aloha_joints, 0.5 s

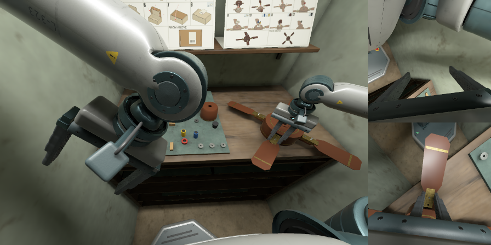R joints 78 88 -81 127 -92 88 -87, 402 -485 66, 0 0 -100, 81 58 -1, 28. L joints 130 4 -96 136 -40 102 -79, 276 147 290, 2 71 -70, 30 67 68, 128. Torso joints 711. Base. Camera 132 -19 556, 67 -13 -73, -19 -98 0
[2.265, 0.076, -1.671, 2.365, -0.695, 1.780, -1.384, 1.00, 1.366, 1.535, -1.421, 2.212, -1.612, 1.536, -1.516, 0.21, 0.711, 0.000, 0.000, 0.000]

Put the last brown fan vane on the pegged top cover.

[2.265, 0.077, -1.672, 2.365, -0.695, 1.780, -1.384, 1.00, 1.346, 1.533, -1.434, 2.207, -1.630, 1.510, -1.518, 0.00, 0.711, 0.000, 0.000, 0.000]
